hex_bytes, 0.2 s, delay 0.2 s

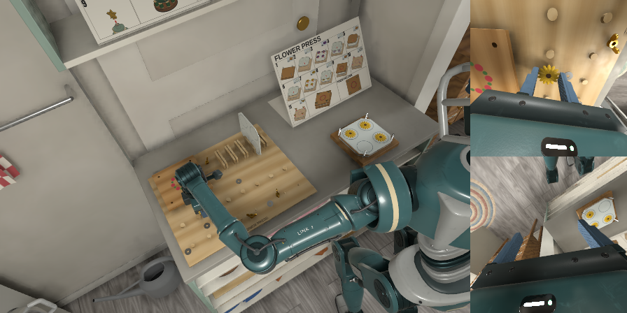R 642 658 696, 0 100 0, -99 0 -16, 110. L -224 934 510, 0 100 1, 33 1 -94, 39. Base. Camera 980, -10 79 61, 99 12 0

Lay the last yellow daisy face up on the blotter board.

800800800800800800000AB87F07D07F8808800A95800800800
